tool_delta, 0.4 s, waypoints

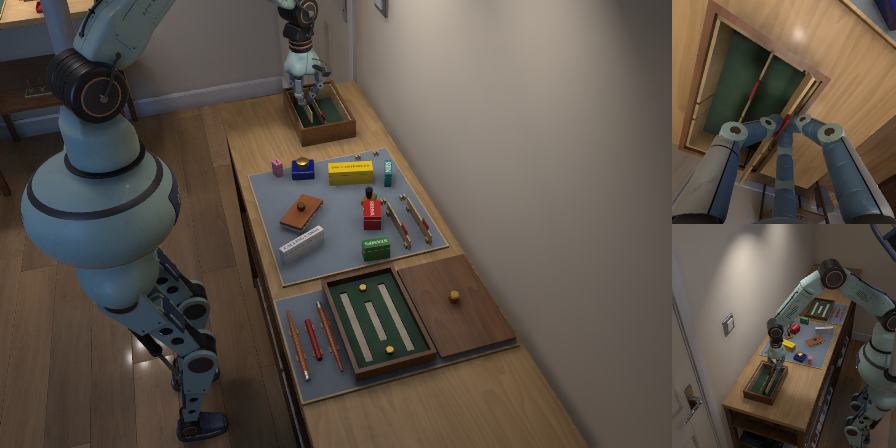R -111 848 1431, 0 100 0, -96 0 -28, 0, tips 0 -10 147, 6 4 146, -5 4 146. Base. Camera 952, -2 67 74, 100 3 0

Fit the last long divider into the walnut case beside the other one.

R500500509503491501499t500511494i489493492m512492492 B500499500
